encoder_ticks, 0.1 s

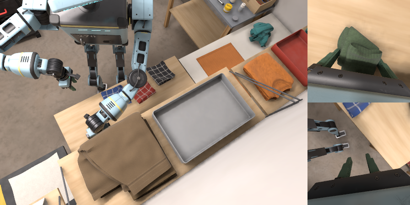R joints 108 50 -101 138 75 -72 -1, 325 -146 865, 0 19 -98, 100 0 0, 41. L joints 93 -1 -81 48 -112 80 78, 596 4 774, 2 -3 -100, -49 87 -3, 108. Torso joints 421. Base. Camera 857 186 1988, -35 11 -93, 4 99 10
3273,2617,898,3614,2899,1234,2039,41,3110,2039,1126,2594,771,2960,2938,108,421,0,0,2048

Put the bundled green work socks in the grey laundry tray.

3274,2617,898,3614,2899,1234,2038,41,3110,2040,1125,2595,770,2959,2939,94,421,0,0,2048
